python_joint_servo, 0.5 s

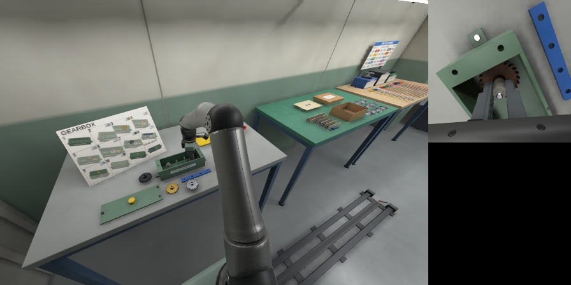R joints 16 39 16 86 -12 56 -64, 620 -52 57, 0 0 -100, -92 39 0, 16. Torso joints 487. Base. Camera 10 112 651, 70 -35 -62, -45 -90 0
arm.servo_j([0.274, 0.683, 0.276, 1.505, -0.209, 0.986, -1.114])
arm.gripper.move(0.016)
torso.move(0.487)
base.move(0.000, 0.000, 0.000)

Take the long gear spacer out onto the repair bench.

arm.servo_j([0.284, 0.632, 0.285, 1.505, -0.196, 1.036, -1.124])
arm.gripper.move(0.000)
